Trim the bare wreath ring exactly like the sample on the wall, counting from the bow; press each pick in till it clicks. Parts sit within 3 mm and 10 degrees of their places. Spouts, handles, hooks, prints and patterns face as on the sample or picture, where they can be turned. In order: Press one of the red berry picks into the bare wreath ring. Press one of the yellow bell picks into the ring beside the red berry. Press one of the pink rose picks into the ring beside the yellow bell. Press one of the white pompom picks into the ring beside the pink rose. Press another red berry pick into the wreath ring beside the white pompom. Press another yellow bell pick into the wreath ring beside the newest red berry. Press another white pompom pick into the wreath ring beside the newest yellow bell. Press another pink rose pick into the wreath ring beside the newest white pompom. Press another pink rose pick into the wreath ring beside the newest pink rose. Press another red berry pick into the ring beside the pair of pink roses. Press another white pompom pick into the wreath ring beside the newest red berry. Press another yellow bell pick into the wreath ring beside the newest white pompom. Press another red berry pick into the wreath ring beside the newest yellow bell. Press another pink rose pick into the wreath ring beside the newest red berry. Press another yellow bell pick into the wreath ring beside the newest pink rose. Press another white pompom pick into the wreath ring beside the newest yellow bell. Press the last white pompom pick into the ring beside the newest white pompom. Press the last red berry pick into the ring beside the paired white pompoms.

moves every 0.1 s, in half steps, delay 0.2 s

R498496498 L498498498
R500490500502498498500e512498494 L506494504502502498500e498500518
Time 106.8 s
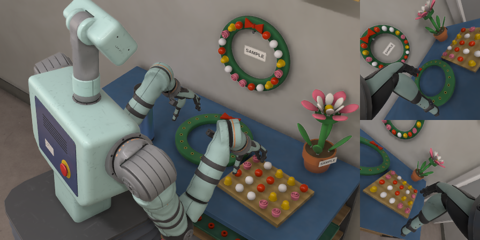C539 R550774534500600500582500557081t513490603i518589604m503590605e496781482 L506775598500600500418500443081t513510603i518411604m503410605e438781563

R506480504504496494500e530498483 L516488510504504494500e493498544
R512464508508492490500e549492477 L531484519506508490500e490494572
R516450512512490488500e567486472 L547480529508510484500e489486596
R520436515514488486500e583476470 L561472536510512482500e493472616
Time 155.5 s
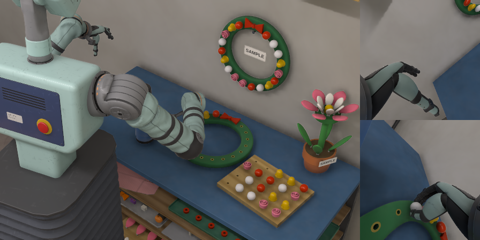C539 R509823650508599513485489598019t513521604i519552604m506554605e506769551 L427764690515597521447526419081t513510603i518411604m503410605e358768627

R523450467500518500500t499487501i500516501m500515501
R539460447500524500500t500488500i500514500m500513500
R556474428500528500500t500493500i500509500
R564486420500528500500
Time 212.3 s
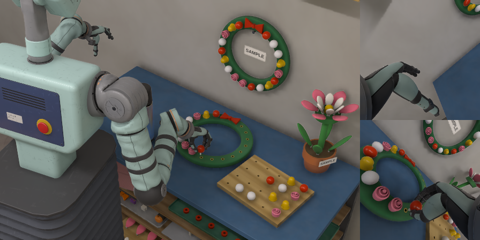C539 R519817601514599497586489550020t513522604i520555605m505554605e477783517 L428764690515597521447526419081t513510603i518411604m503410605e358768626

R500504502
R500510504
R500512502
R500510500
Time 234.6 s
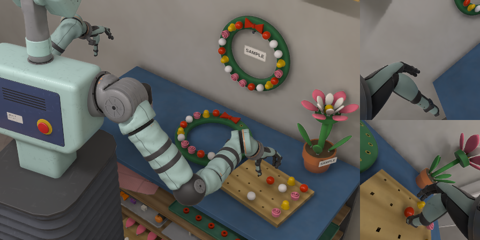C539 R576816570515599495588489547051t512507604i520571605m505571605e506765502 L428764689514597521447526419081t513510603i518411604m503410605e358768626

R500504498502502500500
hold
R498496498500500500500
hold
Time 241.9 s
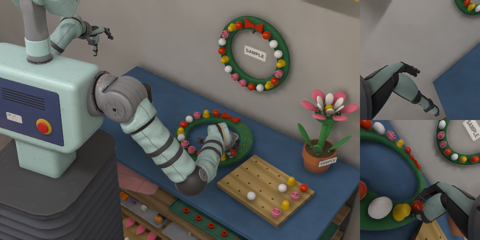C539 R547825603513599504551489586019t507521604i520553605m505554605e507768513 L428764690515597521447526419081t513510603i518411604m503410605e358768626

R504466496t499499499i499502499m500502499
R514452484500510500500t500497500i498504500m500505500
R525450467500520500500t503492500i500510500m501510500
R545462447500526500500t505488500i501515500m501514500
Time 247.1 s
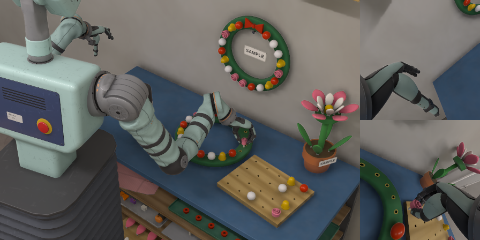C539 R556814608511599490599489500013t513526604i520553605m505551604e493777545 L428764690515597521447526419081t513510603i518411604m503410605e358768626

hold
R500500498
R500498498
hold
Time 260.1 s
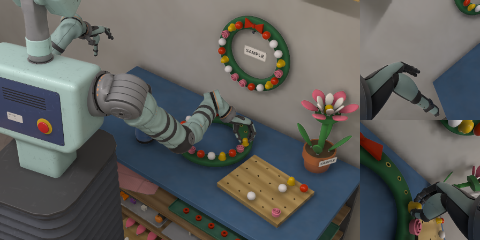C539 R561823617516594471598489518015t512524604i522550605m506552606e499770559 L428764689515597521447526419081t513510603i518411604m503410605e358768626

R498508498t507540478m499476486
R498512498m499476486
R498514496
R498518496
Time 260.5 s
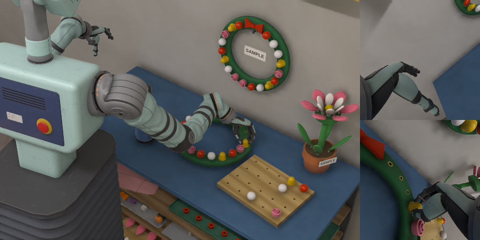C539 R561824618516594471598488518014t510525604i519551605m504552606e499769560 L427764690515597521447526419081t513510603i518411604m503410605e358768626

R498524496
R502500500
R500498498
hold
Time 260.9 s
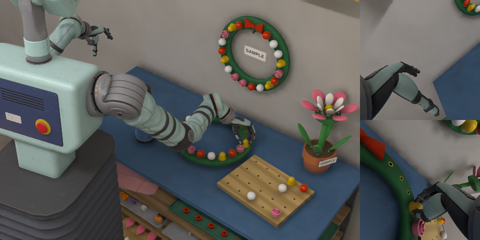C539 R561824618517594471598488518014t509525604i519551605m505553607e499769561 L427764689515597521447526419081t513510603i518411604m503410605e358768626

Rt509541477i498480491m499477487
hold
hold
R498500496t506532486i498485494m500482491
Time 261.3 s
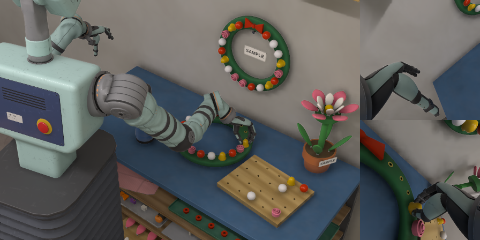C539 R561824618516594471598489518014t509525604i519550605m505552606e499769560 L427764690515597521447526419081t513510603i518411604m503410605e358768626

R498498494t502512497i499495498m500493497
R498498496t500499500i499500500m499500500
R498494496t500499500i500501500m499501500
R498480496t500498500i500501500m500502500
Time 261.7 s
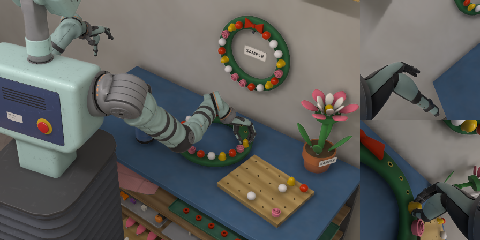C539 R561824618516594471598489518016t509523604i519552605m505553607e499769560 L428764690514597521447526419081t513510603i518411604m503410605e358768626

R500466492i500502499m500502499
R507454474504504500500t500496499i499505499m500505499
R519454451508510500500t502492500i500511500m500510499
R532466427508512500500t502487500i501515500m501513499
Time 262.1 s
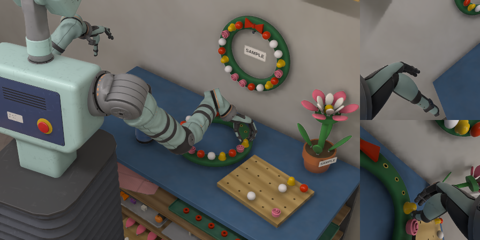C539 R562817614515595473598489515023t509520604i519556605m504557606e499771556 L428764689515597521447526419081t513510603i518411604m503410605e358768626

R541480407508512500500t502488500i501513500m501512499
R543488399510514500500t502492500i501508500
R543494399510514500500e514502428
R545496397508514500500m500501500e516498428
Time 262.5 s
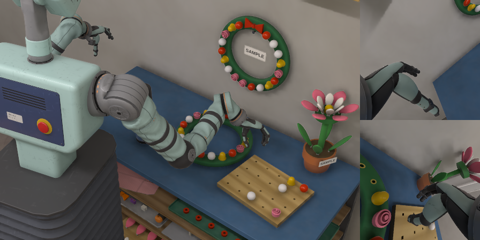C539 R570813597513597478599488506048t512509604i520569605m505570605e500774542 L428764689515597521447526419081t513510603i518411604m503410605e358768626

R545498397510514500500e512496432
R543502397510514500500e510494434
R541506403508512500500
R534514419508512500500
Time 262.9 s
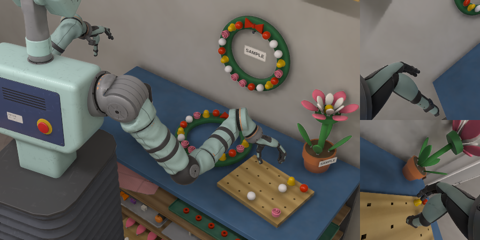C539 R580814575511598484599488495051t513507604i520570605m505571605e503773526 L428764689515597521447526419081t513510603i518411604m503410605e358768626

R526518437508510500500
R515516464504506500500
R504514484502504500500
hold
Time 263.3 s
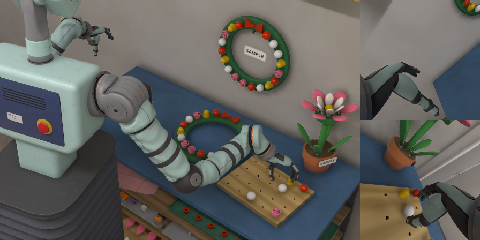C539 R586818561509599489599489487051t513507604i520570605m505571605e504772518 L428764689514597521447526419081t513510603i518411604m503410605e358768626

R498500498
hold
hold
hold
hold
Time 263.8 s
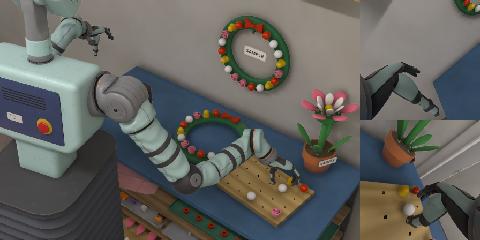C539 R586819560509599489599489486051t513507604i520570605m505571605e504772518 L428764689514597521447526419081t513510603i518411604m503410605e358768626

R498496502
R496496502
hold
hold
hold
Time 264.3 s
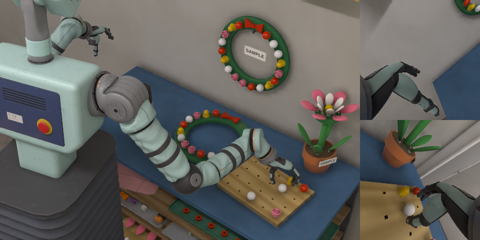C539 R586819561509599489599489486051t513507604i520570605m505571605e503772518 L428764689514597521447526419081t513510603i518411604m503410605e358768626

R498506500t500506500i500495500m500495500
R496518500
R496522500t500506500i500495500m500495500
R498518500t500505500i500495500m500495500
R498510500i500495500m500495500
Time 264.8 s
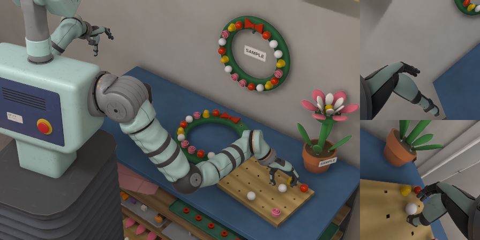C539 R586822561509599489599490486042t513512604i520566605m505567605e503772519 L428764689514597521447526419081t513510603i518411604m503410605e358768626

R498504500t500504500i500495500m500495500
Rt500503500i500495500m500495500
Rt500504500i500495500m500495500
Ri500495500m500495500
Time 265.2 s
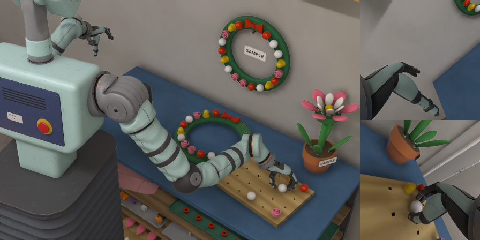C539 R586825561509599489599489486032t513516604i520561605m505561605e503772520 L428764689514597521447526419081t513510603i518411604m503410605e358768626

R498496498t500504500i500495500m500495500
Ri500495500m500499500
Rt500504500i500495500m500501500
R498494498t500506499i499497499m500496499
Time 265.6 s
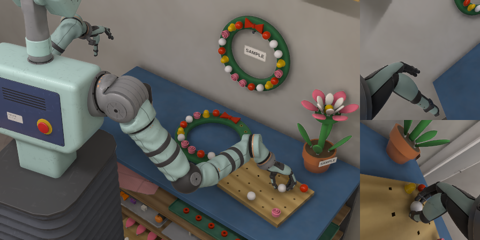C539 R586825561509599489599489486024t513520604i520555605m505556605e503772520 L428764689514597521447526419081t513510603i518411604m503410605e358768626

R498488498t501513497i499495498m500492497
R498476500t501511497m500493498
R496464502t501513497i499494498
R492448514500496500500t501513496m499494498
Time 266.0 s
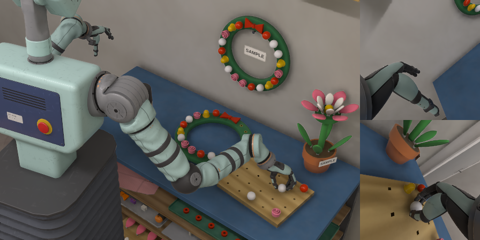C539 R586824561509599489599489486020t513521604i520553605m506555605e503772519 L428764689514597521447526419081t513510603i518411604m503410605e358768626

R487438530500490500500t501515496i499492498m499492498e504496502
R478448561502488500500t501514496e505500520
R468464587500486500500t501516495i499491497m500492497e501504544
R465478599500486500500t501514496i499493498m500493497e500506558
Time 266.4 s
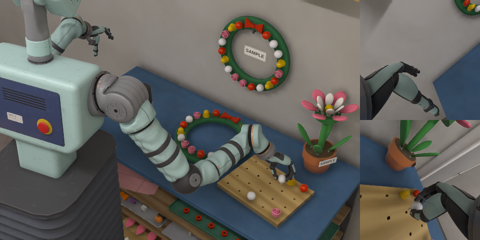C539 R584813566510599490599489491018t513523604i520553605m505554605e503772521 L428764689514597521447526419081t513510603i518411604m503410605e358768626

R463486601500486500500e498504562
R463492601500486500500t501515496i499493498e498502562
R463496601500486500500t501516495e498498564
R463496601502486500500t501518494i498491497m500492497e498494566
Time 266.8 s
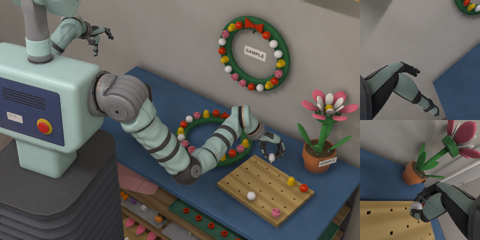C539 R577810588511599490599489502016t513523604i520552605m505553605e503773534 L428764690514597521447526419081t513510603i518411604m503410605e358768626

R463498601502486500500t501519493i498490496m500491496e498490566
R463502601502486500500e498484568
R465508599500486500500t501520493i499489496m499490496e498482568
R470518579500486500500e500482556
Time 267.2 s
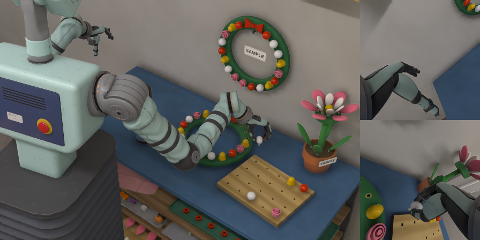C539 R569810611512599492599489512015t513524604i519551605m506553605e502771549 L428764689514597521447526419081t513510603i518411604m503410605e358768626

R477524555502488500500
R489522526
R496518506502496500500
hold
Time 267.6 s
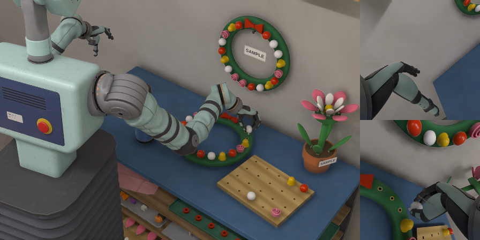C539 R563815627512599493597489521014t513525604i520551605m505553605e502768557 L428764690515597521447526419081t513510603i518411604m503410605e358768626

R500500498500500500500
hold
R498496498
hold
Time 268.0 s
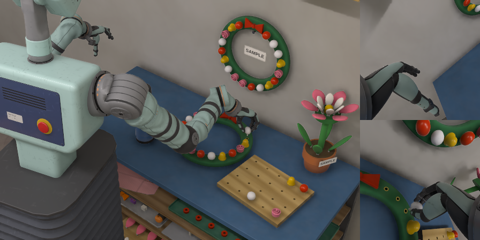C539 R563817627512599493597489522014t513524604i520551605m505552605e502768558 L428764689515597521447526419081t513510603i518411604m503410605e358768626

hold
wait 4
R496502500
R496506500
R496508498
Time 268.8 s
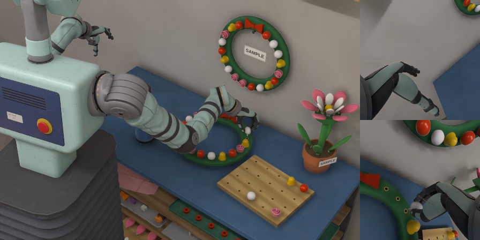C539 R563817627512599493597489522014t513524604i520551605m505552605e502768557 L428764690515597521447526419081t513510603i518411604m503410605e358768626

R498508498
R500506498
R502506498
R500506498
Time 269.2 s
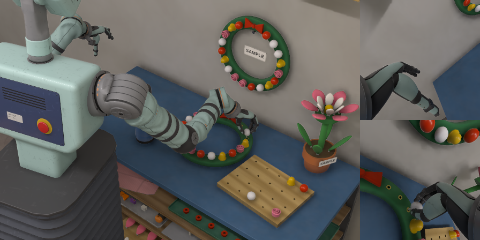C539 R563820627512599493597489522014t513524604i520551605m505552605e502768558 L428764690515597521447526419081t513510603i518411604m503410605e358768626

R498508498
R498508498
hold
hold
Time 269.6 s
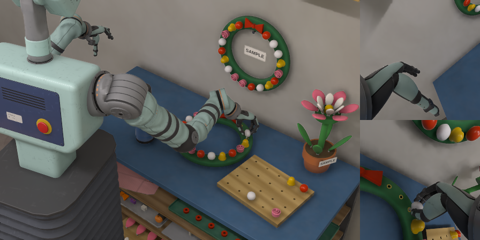C539 R563821627513599493597489522014t512525604i520550604m505553605e502768558 L427764689515597521447526419081t513510603i518411604m503410605e358768626

R498494498
R498480498t503520494
R500474498
R498476498t503514496i498493498m500493498
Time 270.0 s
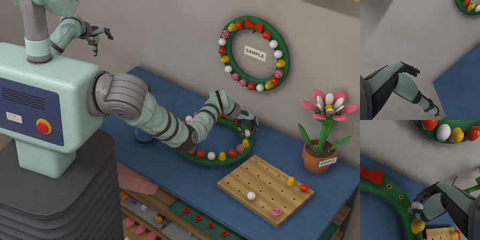C539 R563820627512599493597489522014t512525604i520550604m505553605e502768558 L428764690514597521447526419081t513510603i518411604m503410605e358768626

R498488496
R498500498
hold
hold
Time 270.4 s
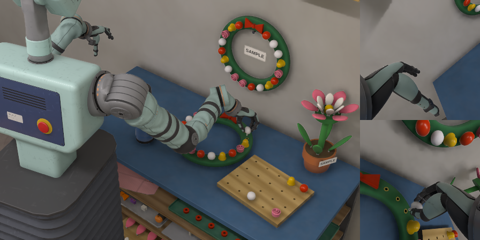C539 R563817627512599493597489522015t514525604i520552605m505553605e502769557 L427764689515597521447526419081t513510603i518411604m503410605e358768626

hold
Rt500513496i499491497
hold
hold
